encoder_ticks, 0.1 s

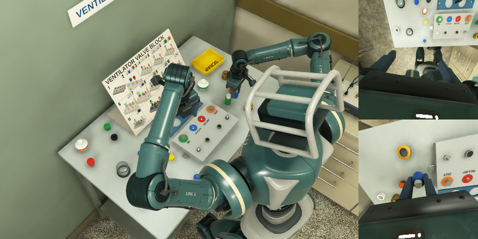R joints 108 46 -116 107 -81 77 -142, 438 -216 107, -4 -2 -100, -31 95 -1, 27. L joints -7 135 52 110 -32 103 -128, 278 216 432, 0 0 -100, 0 -100 0, 110. Torso joints 406. Base. Camera -213 564 1299, 47 -33 -82, -59 -81 -1
3272,2577,734,3260,1131,2926,433,27,1968,3585,2645,3296,1679,3215,588,110,406,0,0,2048

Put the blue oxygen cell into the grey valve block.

3271,2487,751,3267,1146,2912,439,18,1968,3585,2645,3295,1679,3215,588,110,405,0,0,2048
